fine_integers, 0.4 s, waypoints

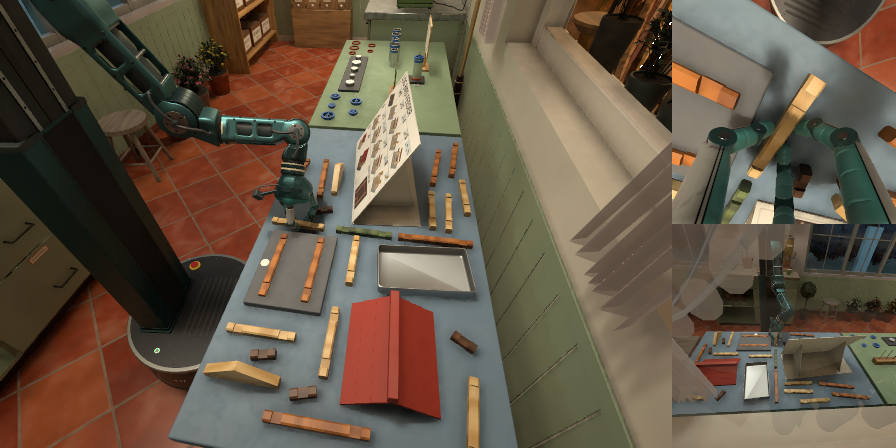R 470 -18 18, 0 0 -100, 16 99 0, 26, tips 0 -22 153, 19 11 153, -18 10 153. Base. Camera 630 -663 666, -6 70 -71, 100 6 -3
46994,-1829,1793,2482,31301,-22,2636,0,-2184,15330,1931,1115,15281,-1758,1015,15316,0,0,0

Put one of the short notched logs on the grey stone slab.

47002,-1974,3427,2485,31345,15,812,0,-1397,15023,1168,736,14975,-1214,690,15026,0,0,0
